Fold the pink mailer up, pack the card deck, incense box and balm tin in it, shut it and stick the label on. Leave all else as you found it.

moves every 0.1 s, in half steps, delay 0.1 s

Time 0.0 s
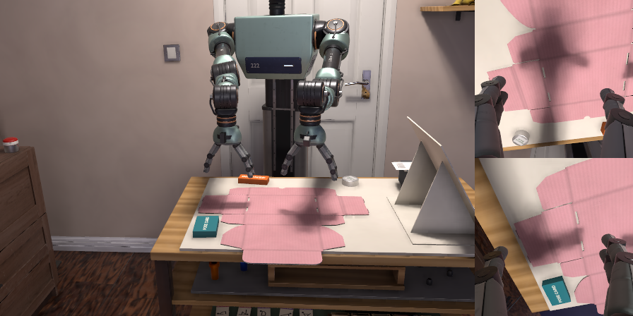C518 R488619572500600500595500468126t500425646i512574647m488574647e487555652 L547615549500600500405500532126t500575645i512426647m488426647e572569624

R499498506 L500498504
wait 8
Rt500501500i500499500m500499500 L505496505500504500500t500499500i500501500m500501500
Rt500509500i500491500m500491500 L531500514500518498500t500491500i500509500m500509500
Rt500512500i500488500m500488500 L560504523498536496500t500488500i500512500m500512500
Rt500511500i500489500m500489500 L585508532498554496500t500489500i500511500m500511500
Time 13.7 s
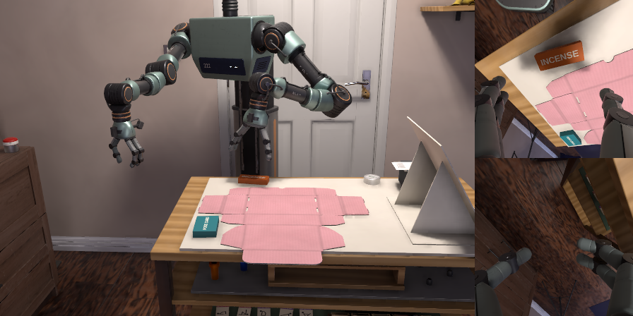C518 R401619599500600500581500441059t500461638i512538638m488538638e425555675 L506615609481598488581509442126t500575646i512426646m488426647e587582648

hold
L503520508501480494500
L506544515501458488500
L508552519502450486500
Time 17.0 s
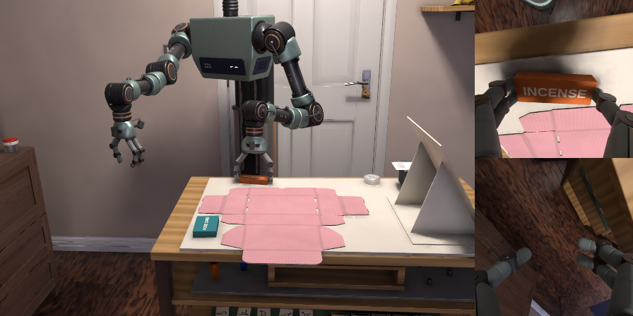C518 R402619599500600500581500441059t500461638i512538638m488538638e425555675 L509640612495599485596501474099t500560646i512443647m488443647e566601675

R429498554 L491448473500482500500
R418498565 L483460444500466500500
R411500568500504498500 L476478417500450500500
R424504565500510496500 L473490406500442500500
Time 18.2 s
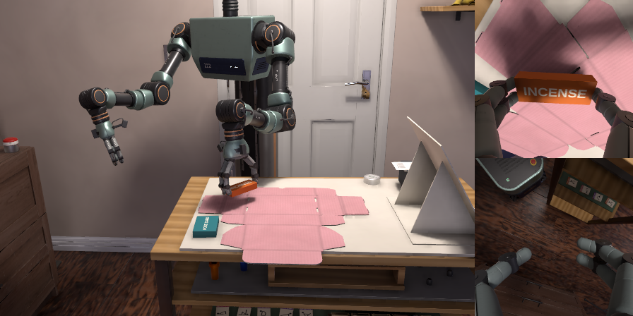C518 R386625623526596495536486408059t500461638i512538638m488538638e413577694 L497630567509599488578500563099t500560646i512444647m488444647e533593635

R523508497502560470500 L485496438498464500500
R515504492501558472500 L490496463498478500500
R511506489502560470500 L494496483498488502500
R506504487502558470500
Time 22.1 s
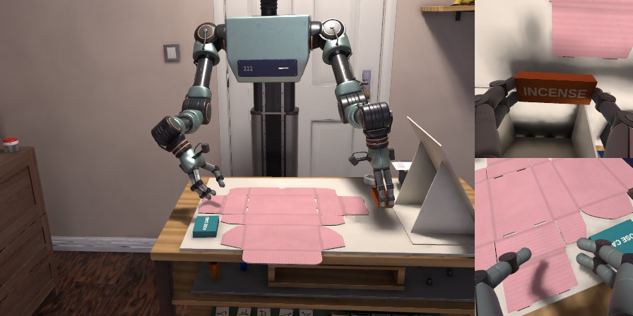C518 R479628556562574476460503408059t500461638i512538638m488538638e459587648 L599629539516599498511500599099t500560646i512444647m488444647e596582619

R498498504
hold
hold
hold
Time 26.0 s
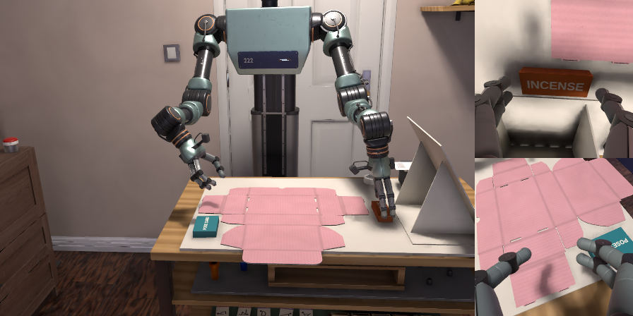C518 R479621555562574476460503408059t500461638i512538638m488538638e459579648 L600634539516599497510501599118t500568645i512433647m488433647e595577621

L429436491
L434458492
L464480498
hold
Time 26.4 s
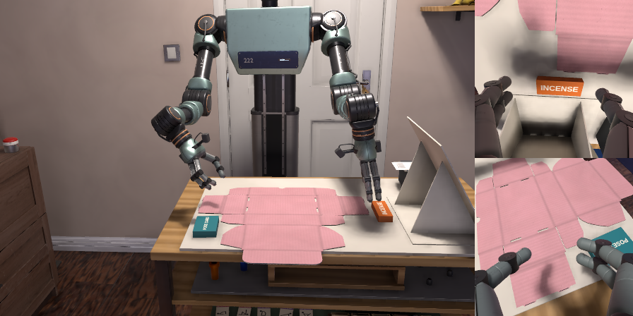C518 R479621555562574476460503408059t500461638i512538638m488538638e459579648 L587622538516599497510501599118t500568646i512433647m488433647e588574618

hold
hold
hold
hold
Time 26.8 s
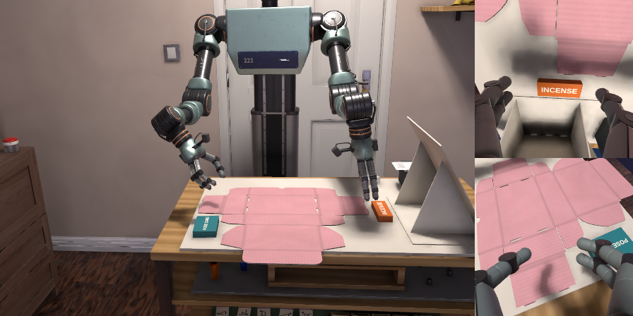C518 R479621555562574476460503408059t500461638i512538638m488538638e459579648 L587622538516599497510501600118t500568646i512433647m488433647e587574618

Lt500501500i500498500m500499500
Lt500503500i500496500m500497500
Lt500505500i500494500m500495500
Lt500506500i500495500m500495500
Lt500504500m500496500
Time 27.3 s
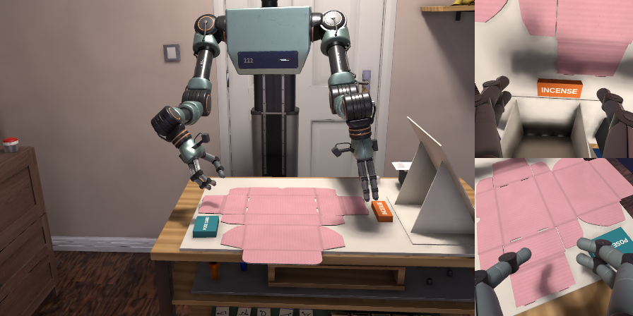C518 R479621555562574476460503408059t500461638i512538638m488538638e459579648 L587622538516599498510501599122t500570645i512430647m488431647e587574618

hold
hold
hold
R502518502t500498503i500503504m500503504 L492496501494526501500t500495500i500504500m500505500
R502536500t500497504 L486496502489552505500t500488500i500512500m500512500
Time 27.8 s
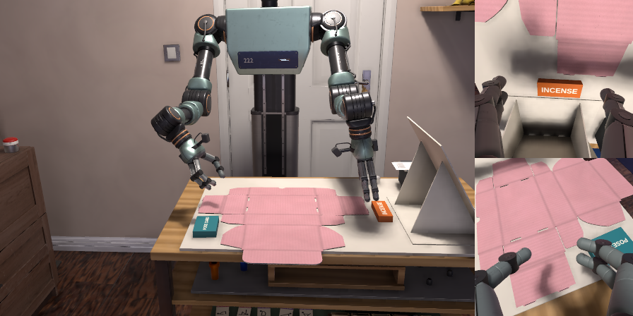C518 R479621555562574476460503408059t500461638i512538638m488538638e459579648 L587622538516599497510501599126t500575645i512426647m488426647e587574618

R504542500500498500500 L481496504487562505500t500488500
R502534500 L484496502487564505500t500490499i500510499m500511499
R502518500 L484498500487562505500t500493499i500510499m500511499
R500506500 L484498500487562505500t500494500i500510500m500511500
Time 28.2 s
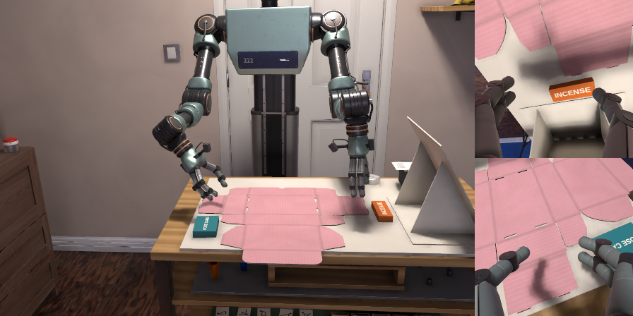C518 R480628555563574476461504408065t500458641i512541642m488541642e459578647 L583621537510598486543509590109t500564646i512438647m488437647e589580624

L484498502487564505500t500494500i500511500m500512500
L484496502487562505500t500494500i500512499m500513497
L484498500487562505500t500493500i500511496m500512494
L482504500487564505500t500492500i500512491m500513488
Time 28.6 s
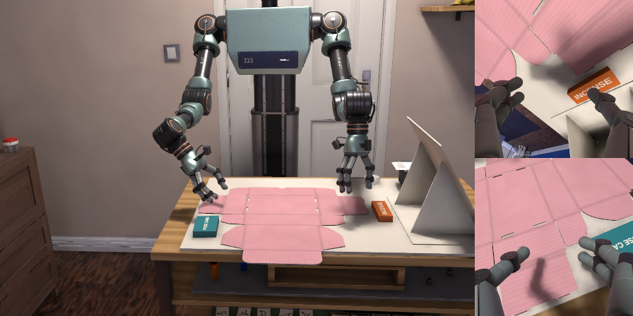C518 R480630555562574476461503408065t500458642i512541642m488541642e460578647 L579621537496596474581518556087t500555645i512451647m488452646e593583629

L482520498487564505500t500491500i500514485m500513487
L484538498487562505500t500491497i500512488m500512490
L486552500487554505500t500491493i500510492m500511495
L488554501489546505500t500491489i500509497m500508498
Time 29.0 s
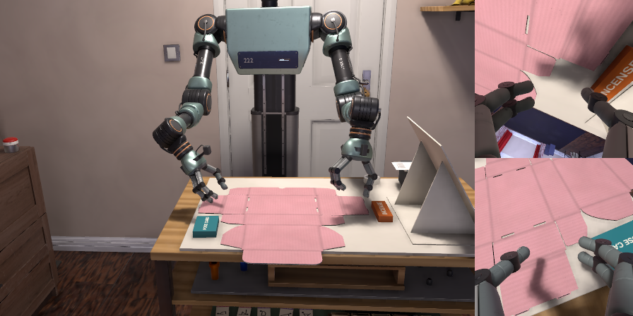C518 R480630555562575476461503408065t500458642i512541642m488541642e460578647 L575625536480594471596524513060t500546645i512468633m488469633e597584631

L494534501494528501500t500488487i500506499
L498512502t500489490
Lt500491494i500502500
Lt500493498
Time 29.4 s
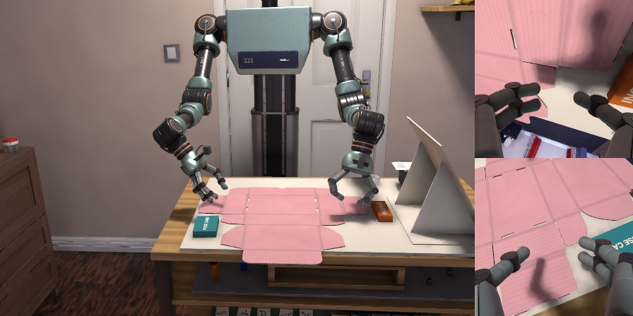C518 R480630555562575476461503408065t500458642i512541642m488541642e460578647 L573633536472592472596526490039t500532631i512476631m488476631e598584632

Lt500495500
hold
Lt500498500
hold
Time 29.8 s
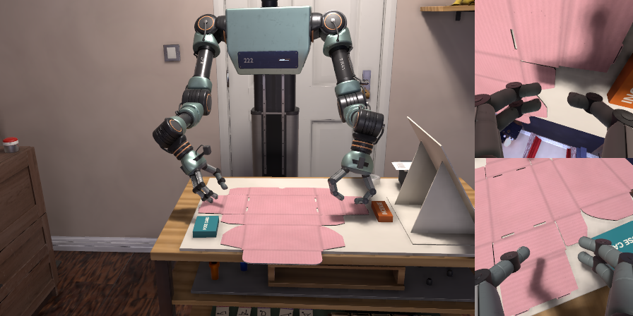C518 R480630555562575476461503408065t500458642i512541642m488541642e460578647 L573633536472592472596526490031t500525630i512477631m488477631e598584632

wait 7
R500522502 L500522500
R500544500 L500544498
R502552502 L500552500
R502540504 L500540504
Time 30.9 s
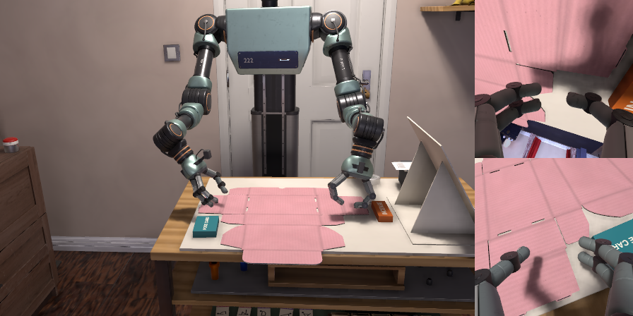C518 R480635555562574476461504408065t500458642i512541642m488541642e459577646 L574638535472592472596526490030t500524629i512477631m488477631e597584631

R502524520 L502524520
R504506535 L504506537
R503498545 L505498545
R504498547 L503498545
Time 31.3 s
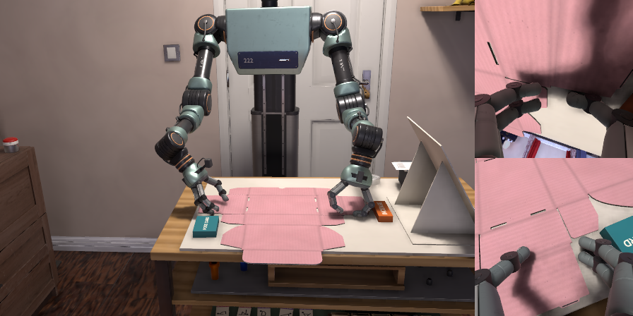C518 R480640557562574476461503408066t500458642i512541642m488541642e460580648 L574644538472592472596526490030t500524629i512477631m488477631e598586635

R505500545 L503498543
R505500543 L505500541
R503500543 L505500541
R503498545 L505500545
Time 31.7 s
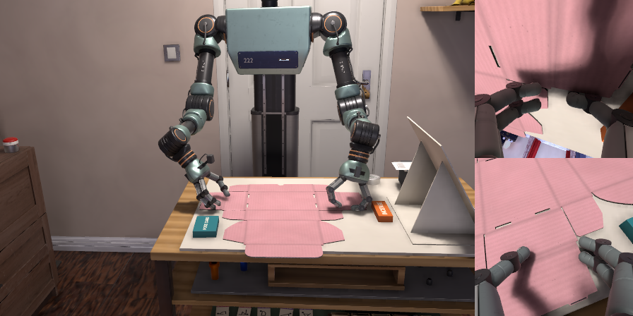C518 R481640566562575476461503408066t500458642i512541642m488542642e461587658 L575644547473592471596526490030t500524629i512477631m488477631e601590643

R505498545m500498501 L505498545
R505500543 L503498545t500501501
R505500543m500497501 L503498543
R505500543m500496500 L505500543
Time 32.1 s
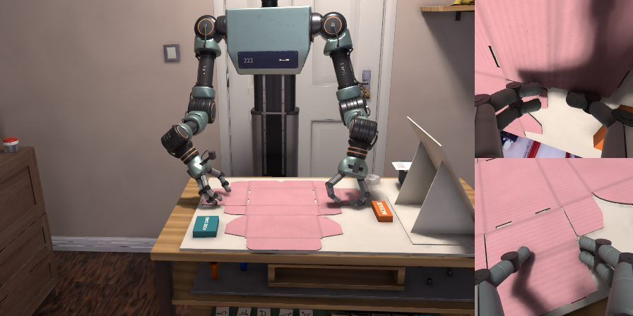C518 R482640575562575476461503408067t500458642i512541642m488543643e462591667 L576644556473592472596526490030t500524629i512477631m488477631e604593651

R505500545 L505500543
R505500543m500495499 L503500543
R505500543 L503500543
R503500543 L503500543
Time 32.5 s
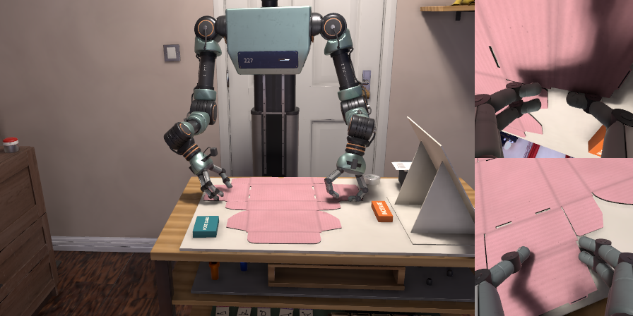C518 R483640583562575476461503408066t500458642i512541642m488542643e463594676 L577644563473592471596525490030t500524630i512477631m488477631e608594659

R503500543 L505500543
R505500541 L505500541
R503498527 L503500527
R501494512 L499496510
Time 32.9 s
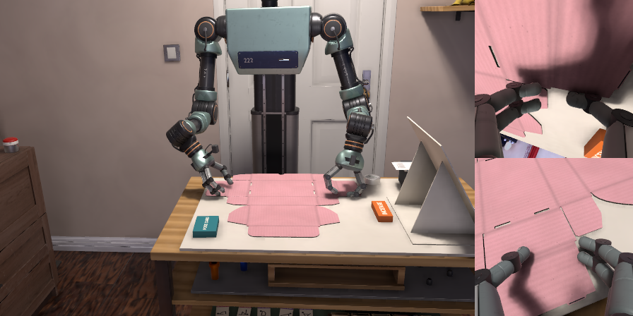C518 R484640591562575476461503408065t500458642i512541642m488540642e463596684 L577644572473592472596525490030t500524630i512477631m488477631e612594667

R500474498 L497474496502500502500
R506456499494498497500m500501500 L489452489505500505500
R525460529476492497500m500502500 L463452488518498516500
R544476570460486495500 L435464488533496528500
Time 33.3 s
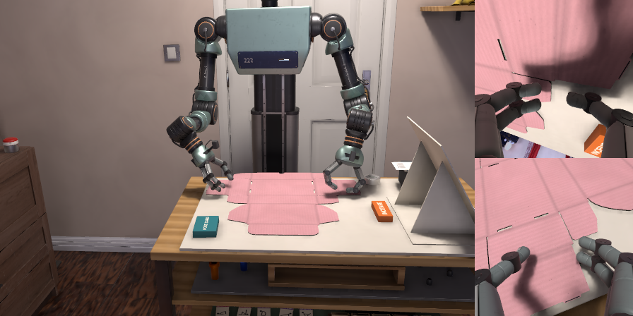C518 R484636593563574475461502408064t500458642i512541642m488539642e463597685 L577639573471592473596527491030t500524630i512477631m488477631e613593666

R556492591451482492500 L421478489540494535500
R557498593449482492500 L417484490542494535500
R557502593446482494500 L415488490544494535500
R556502591446482494500 L415488488544494537500
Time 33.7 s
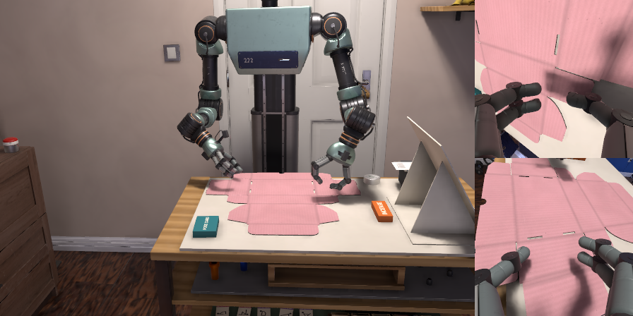C518 R495633609569561461471474408065t500458642i512541642m488540642e469597710 L561634571452587496587549504030t500524630i512477631m488477631e604593651

R554504587449482492500 L417490490542494537500
R552502585453482492500 L417490490542494535500
R541502565462486495500 L432490494535496528500
R529502546474490497500 L448492496526496521500
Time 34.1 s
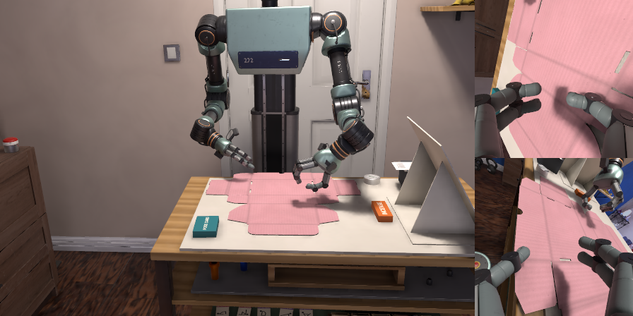C518 R507633627577541451480443420065t500458642i512541642m488540642e476591731 L543632569430569519572565526030t500524630i512477631m488477631e594588637

R515500526486494498500 L470496498515498512500
hold
hold
hold
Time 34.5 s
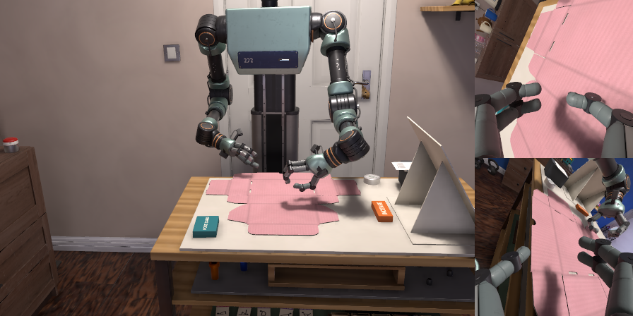C518 R510633633579534450483434427065t500458642i512541642m488540642e479588736 L535630568424559526564568535030t500524630i512477631m488477631e590585632

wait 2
R502500500 L502500500
hold
L502500500
hold
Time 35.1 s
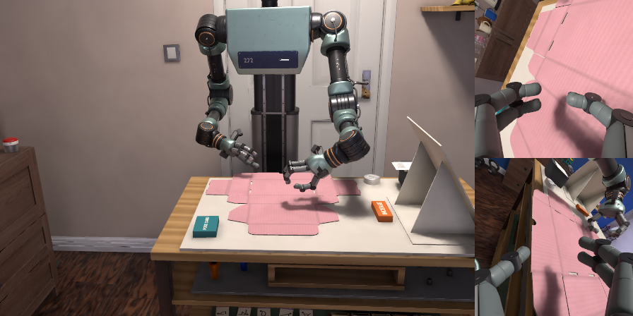C518 R511633632580534450483434427065t500458642i512541642m488540642e479588736 L536631568424559526565568535030t500524630i512477631m488477631e590585632

hold
R496524498496502498500 L502514504500498502500
R493546493497504496500 L501528506
R491540477497502496500 L501534506500498500500
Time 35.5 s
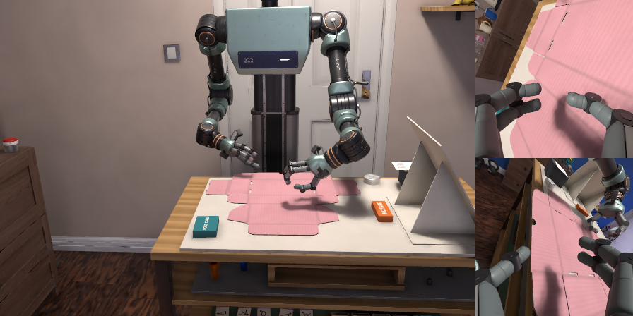C518 R511635632580534450482433428065t500458642i512541642m488540642e479589735 L536632568423559525564568535030t500524630i512477631m488477631e590585632

R492520463498502498500 L500528502
R495508473 L500524502
R499498490 L500522502
R500478498504498500500 L500522502
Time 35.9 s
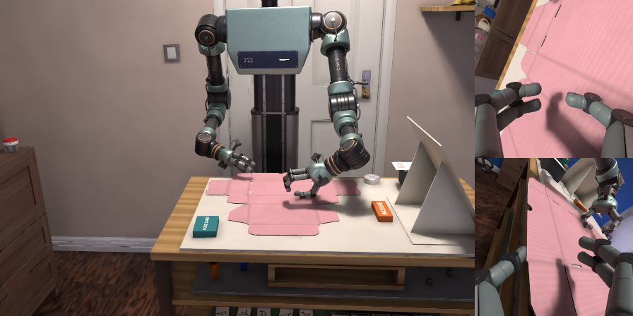C518 R509641627580531448480433429066t500458642i512541642m488540642e477592729 L536638569423559525564568536028t500522629i512477631m488477631e590585631

R501456490508494499500
R500434480514492498500 Lt500506503
R500418470521490494500 Lt500508503
R499412460525488493500 Lt500509503
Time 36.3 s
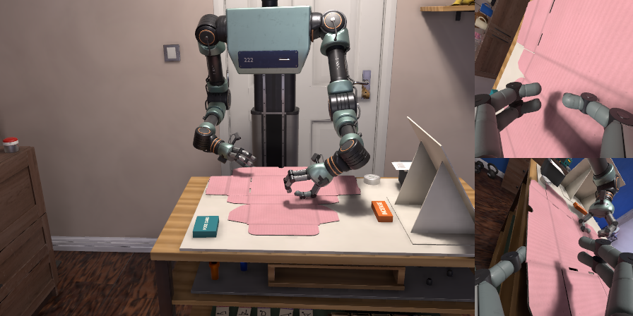C518 R509635626581533451481436426066t500458642i512541642m488540642e476592728 L537638569424560525565567536025t500519627i512477631m488477631e589584630

R498414451529490493500 Lt500510504
R495416443531492492500 L498516502t500510504
R495422437531494490500 Lt500511504
R492428429529498489500 Lt500511504
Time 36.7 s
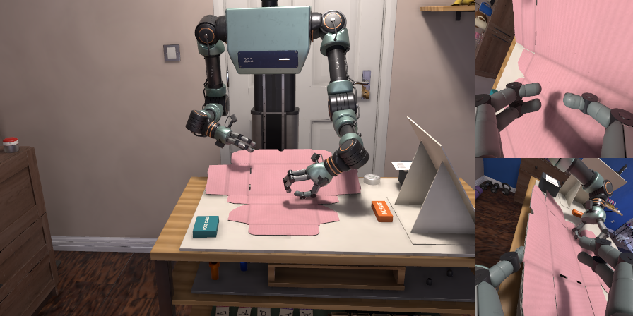C518 R509615617586537465485454413067t500456642i512541642m488540642e474596715 L536638569424561525565567537026t500520628i512477631m488477631e589584630

R491436422529500489500t500503499 Lt500512504
R492446418529502489500 Lt500512505
R492454416529502491500 Lt500513505
R493464425525504493500
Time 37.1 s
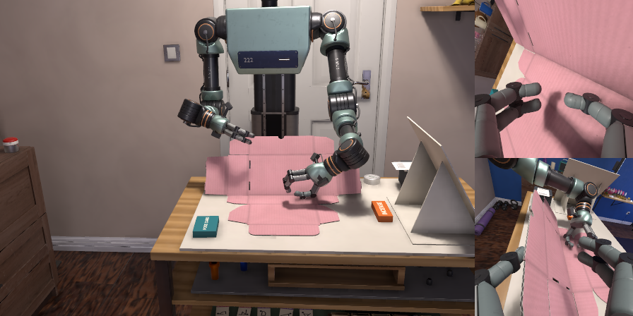C518 R507602602589537474483474405067t500457641i512541642m488540642e470598693 L536638568424561524565567537027t500521628i512477631m488477631e589584630

R494480445517504496500t500503500 Lt500513504
R499498488502502500500t500503500 Lt500514504
R504518535487500505500
R508536569477498507500t500503500 Lt500514504
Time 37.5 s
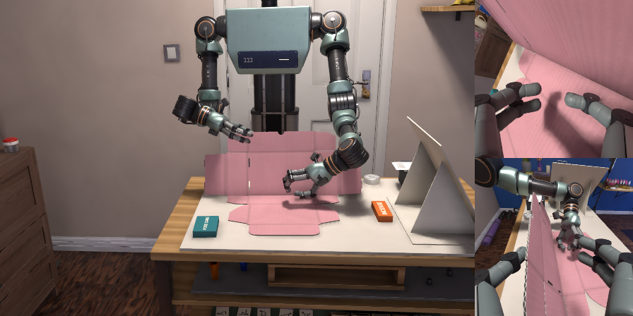C518 R506597592590537477481486403066t500458641i512541642m488540642e469596680 L536638568424561525565566537028t500522629i512477631m488477631e589584630

R510546586471498509500
R512556586469498510500 Lt500514505
R510566582469498510500 L503516504t500514505
R508568565473500509500t500501500 L503496504
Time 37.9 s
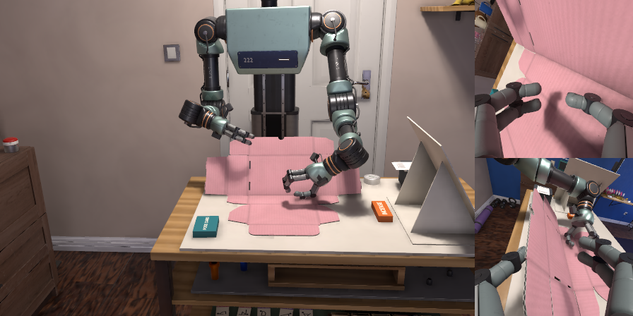C518 R507604606588538471483469406064t500459641i512541642m488540642e472598702 L536638568424561524565566537029t500523629i512477631m488477631e589584630

R506562551479502508500 L503474506497500506500t500514504
R504540531487502507500t500499500 L498452520491502507500
Rt500498500 L490440537481504506500t500498499
L483454554471506507500t500490497
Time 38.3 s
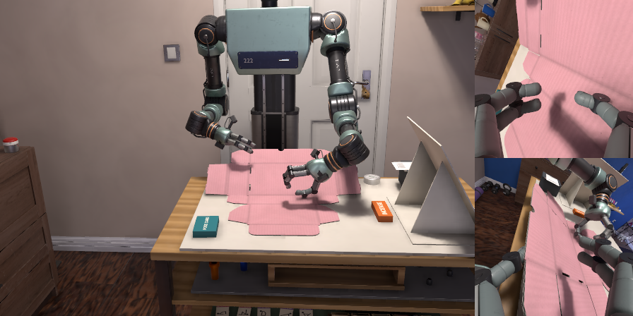C518 R509618618585537464485451414063t500460641i512541642m488540642e474596718 L536633569423560523564568535042t500536634i512477631m488477631e590587634

L478474564465506506500t500488496
L476486566465506508500
R500502500 L478490564465508508500
R502516502 L480494564465508506500
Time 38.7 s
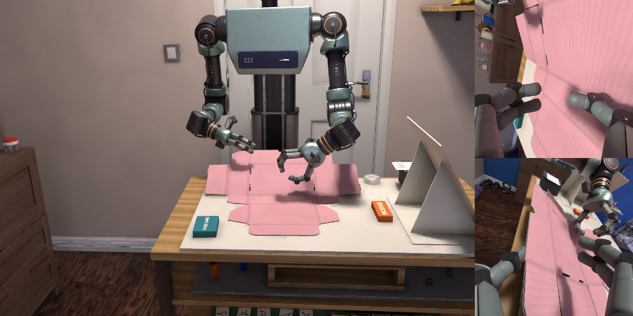C518 R509618619585538464485451414065t500458641i512541642m488540642e474595718 L532626581422561512562577516032t500526630i512477631m488477631e592594652

R501530506502500502500 L481502562467506506500t500499500
R501536510503502504500 L486524547479504504500
R501538508505502505500 L494546530490502501500
R501538506 L500550514
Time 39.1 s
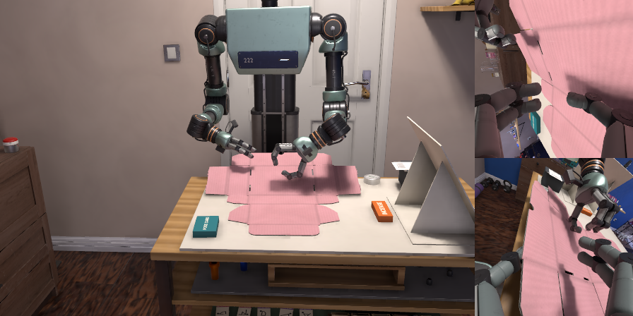C518 R509624620584539464485452414065t500458641i512541642m488540642e475595719 L528628593420560502560580496030t500524630i512477631m488477631e591598669

R501538506503500504500 L503544508
R501536506503502504500 L501540508
R503532504504502502500 L499540508t500505502
R502520502t500503500 L499532508t500507503
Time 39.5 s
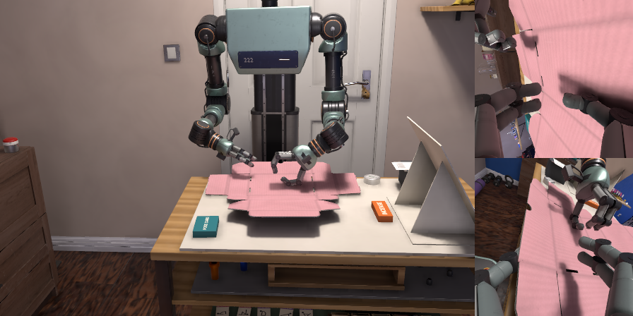C518 R509631621583542464486454412067t500456641i512541642m488540642e476595719 L528635594420560501560580494025t500520627i512477631m488477631e590598671

Lt500509504
Rt500504500 Lt500510504
Lt500512505
R500496498504500500500t500505500 Lt500513505
